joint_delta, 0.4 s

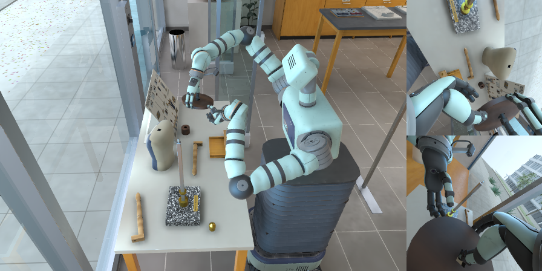R joints 140 65 -116 95 -53 54 144, 530 -111 392, 0 0 -100, 51 86 0, 43, tips 13 11 104, 18 66 105, 4 66 105. L joints 77 35 -34 123 92 -96 -120, 463 -58 385, 51 -86 0, 0 0 100, 30, tips 13 -18 104, 18 -61 105, 3 -61 105. Torso joints 206. Base. Camera 522 1017 1142, -2 -77 -64, -100 4 -1

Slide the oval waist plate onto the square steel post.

R501500500501500501500485t501516498i500488498m500494499 L533428472404452513475499t500500500i500501500m500500500 B500500500
